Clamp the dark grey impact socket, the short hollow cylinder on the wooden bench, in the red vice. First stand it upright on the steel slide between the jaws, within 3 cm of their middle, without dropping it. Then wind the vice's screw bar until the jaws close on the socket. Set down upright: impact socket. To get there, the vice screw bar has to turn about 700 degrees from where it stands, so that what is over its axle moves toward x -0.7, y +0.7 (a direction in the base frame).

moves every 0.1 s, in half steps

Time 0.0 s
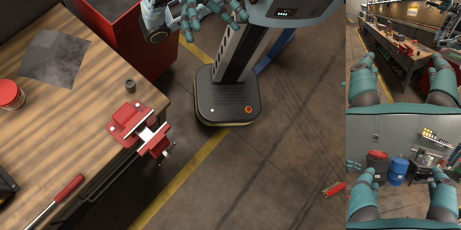C571 R531620341547507412416472453112t519434631i519566631m481566631r481434631e493692392 L641675320402510484482481597112t519566631i519434631m481434631r481566631e700717388

R501498504t500501500i500499500m500499500r500501500 L501500502
R496508506502502499500t500512500i500488500m500488500r500512500
R484522508506504500500
R471542513513508500500t500511499i500489499m500489499r500511499 L501498504
R455558516517512500500t500511499i500490499m500490499r500510499
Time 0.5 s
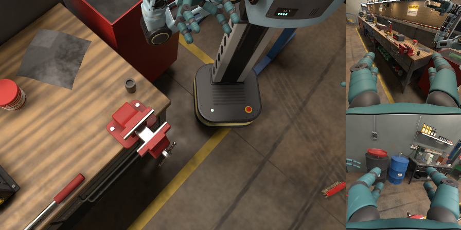C571 R528624342545510411415474454089t519448631i519553631m481553631r481447631e494694392 L641676320402510484482481597112t519566631i519434631m481434631r481566631e699717388

R442576521525516497500t500512500i500489500m500489500r500511500
R430592524533520497500t500513500i500488500m500488500r500512500e517544534
R424600526539524496500t500513500i500488500m500488500r500512500e509540565
R422604526544526497500t500512500i500488500m500488500r500512500e499530592
R425600527544528499500t500505500i500489500m500489500r500511500e495518608
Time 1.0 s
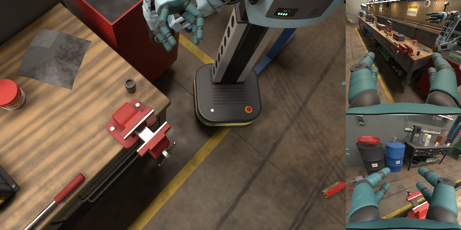C571 R513643345532529410408486462052t519468631i519536631m481536631r481464631e498703400 L641675320402510484482481597112t519566631i519434631m481434631r481566631e700717389

R427596527546528498500t500504500i500495500m500495500r500505500e493506615
R431592525546528498500t500501500i500499500m500499500r500501500e495496615
R432590525546528498500t500506499i500494499m500494499r500506499e497488608
R436590523544528499500t500501500i500498500m500498500r500502500e500482600
R437590521544528499500t500505500i500492499m500492499r500508499e501476596
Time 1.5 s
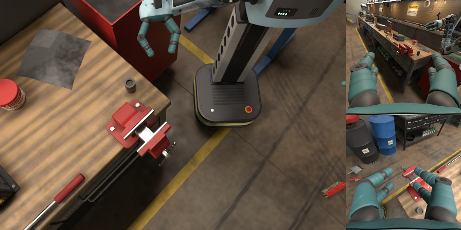C571 R499663350517555418403497478042t519472631i519530631m481530631r481470631e497703421 L641675320402510484482481597112t519566631i519434631m481434631r481566631e700717388

R439590520544530497500t500498500i500501500m500501500r500499500e502468593
R441590519544530497500t500498500i500501500m500501500r500499500e503462584
R443592519544530497500e503466565
R446596520544528497500
R449600519544528497500
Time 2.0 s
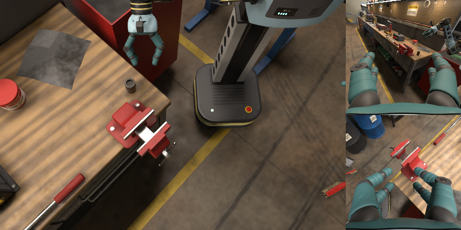C571 R487682353505577436400503497043t519470631i519529631m481529631r481471631e498697437 L641675320402510484482481597112t519566631i519434631m481434631r481566631e700717388

R449604517544528497500
R450610516544528499500
R450614516544528499500
R454616515542526498500
R458616513538524499500e495490498
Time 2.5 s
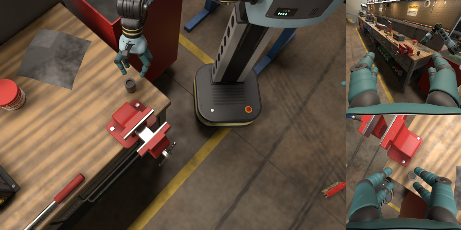C571 R476705356497592461401504517043t519470631i519530631m481530631r481470631e497694440 L641675320402510484482481597112t519566631i519434631m481434631r481566631e700717388

R464610511533522498500
R470600511528518500500
R476586509523514500500
R479574508517510500500
R485560505
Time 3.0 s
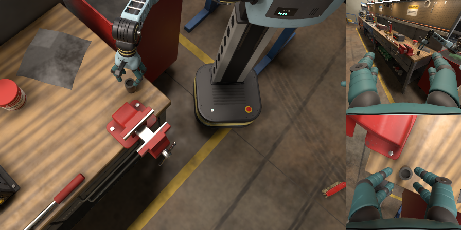C571 R470724358495598479404500527043t519470631i519530631m481530631r481470631e496692439 L641675320402510484482481597112t519566631i519434631m481434631r481566631e700717389

R489546506504504501500
R493530505
R498516505
hold
hold
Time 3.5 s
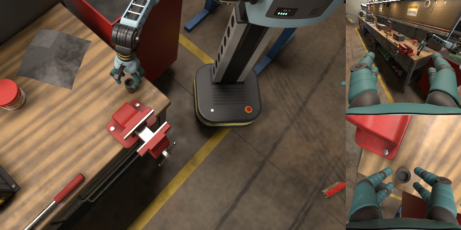C571 R469729359494598480404500529043t519470631i519530631m481530631r481470631e497693440 L641675320402510484482481597112t519566631i519434631m481434631r481566631e700717389

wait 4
R503496503
hold
hold
hold
R503512503
R504526505
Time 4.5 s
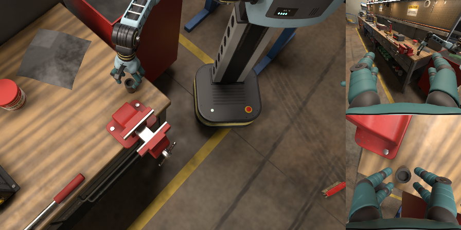C571 R469730359494598480404500529043t519470631i519530631m481530631r481470631e497693440 L641675320402510484482481597112t519566631i519434631m481434631r481566631e700717389

R506538504
R506540504
R504534505
R504528505e511518502
hold
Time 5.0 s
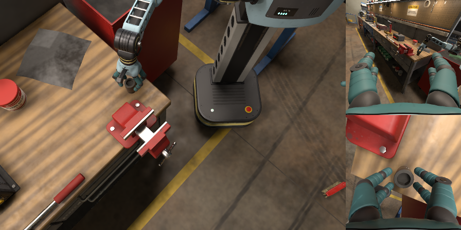C571 R470737359494598480404500528043t519470631i519530631m481530631r481470631e498694441 L641675320402510484482481597112t519566631i519434631m481434631r481566631e700717389

R503508503
hold
Rt500506500i500495500m500495500r500505500
Rt500512500i500488500m500488500r500512500
Rt500512500
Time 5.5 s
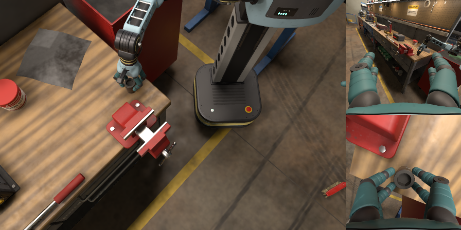C571 R470738359494598480404500529029t519478631i519524631m481523631r481477631e499696441 L641675320402510484482481597112t519566631i519434631m481434631r481566631e700717389

Rt500502500i500498500m500498500r500502500
Rt500501499i500495498m500497499r500503499
Rt500505497i500489495m500491496r500508496
Rt500508497i500486495m500488495r500512495
Rm500490496
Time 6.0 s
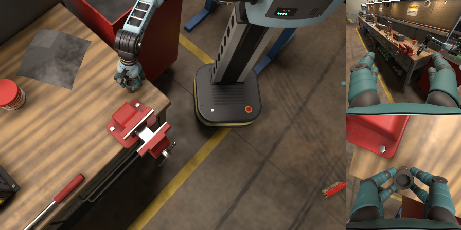C571 R470738359494598480404500529024t519480630i519520630m481519630r481482629e499696441 L640675320402510484482481597112t519566631i519434631m481434631r481566631e700717389

Rt500506498i500489497m500491497r500509497
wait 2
R503494501 L503496501
R503482501e500488500 L503484501e499486498
R503464501e500470500 L503468503e500468500
R501446504e500452500 L503448503e499452498
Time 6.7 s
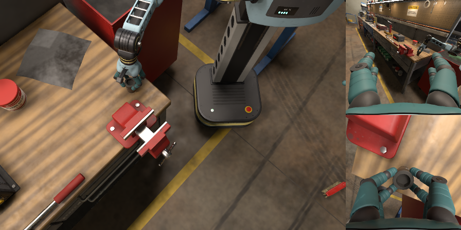C571 R470736359494598480404500529024t519480630i519520630m481518629r481482629e499694441 L640673319402510484482481597112t519566631i519434631m481434631r481566631e700715388

R501428504e497442499 L504434505e501440496
R501426504t499508497i500487495m500489496r500511496e497440499 L503430503e502438495
R503430501i500486495m500488496r500512496e497440499 L503436503e501440497
R503436501t500509497i500485494m500487495r500513495e499442498 L503440501e499442498
R503440501t500510496i500483493m500485494r500515494e500442500 L503442503e500444500
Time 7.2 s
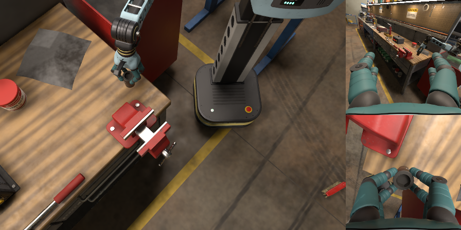C571 R470722359494598480404500529023t519481630i519520630m481518629r481482629e499683441 L641660319402510484482481597112t519566631i519434631m481434631r481566631e700703388

R503440503e500442500 L503442503e500444500
R503440503i500483494e500442500 L503444503e500444500
R503444503e500444500 L503448503e499446503
R501458504e503450501 L503460503e498452507
hold
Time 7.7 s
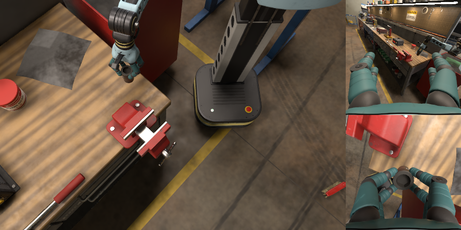C571 R470712359494598480404500528022t519481629i519520630m481518629r481482629e499672441 L641650320402510484482481597112t519566631i519434631m481434631r481566631e700693388

hold
hold
R503494501
hold
hold
R508488486500494500500
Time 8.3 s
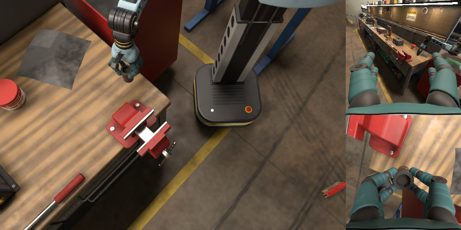C571 R470712359494598480404500529022t519481629i519520630m481518629r481482629e499670441 L641649319402510484482481597112t519566631i519434631m481434631r481566631e700691388

R514482469500484500500
R521474448498470501500
R525470433498460501500
R525468429498454501500
R525470429500450500500
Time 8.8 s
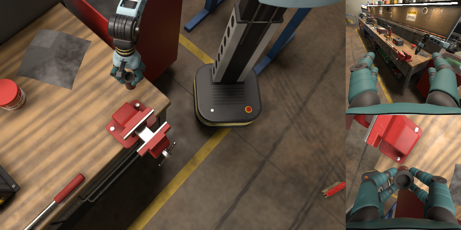C571 R473708349498598479400500510022t519481629i519520630m481518629r481482629e494667434 L641649319402510484482481597112t519566631i519434631m481434631r481566631e700691388

R525470433500448500500
R523472436498448501500
R523474436498448501500
R523476436498448501500
R523478436498448501500
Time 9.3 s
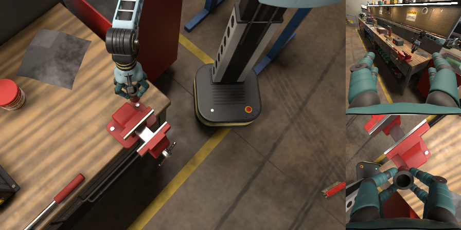C571 R477704337504598480403500478022t519481629i519519630m481518629r481482629e488659422 L641649320402510484482481597112t519566631i519434631m481434631r481566631e700691389

R523480436497450499500
R525482433497450499500
R524484432497450499500
R525486429498450501500
R524488427498452501500
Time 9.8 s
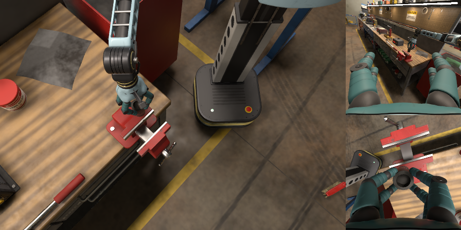C571 R483702322513598483418501442022t519481629i519519630m481518629r481482629e484645407 L641649319402510484482481597112t519566631i519434631m481434631r481566631e700691389

R523492430498458501500
R519496436498466501500
R517498447
R515500460
R513500476498496501500
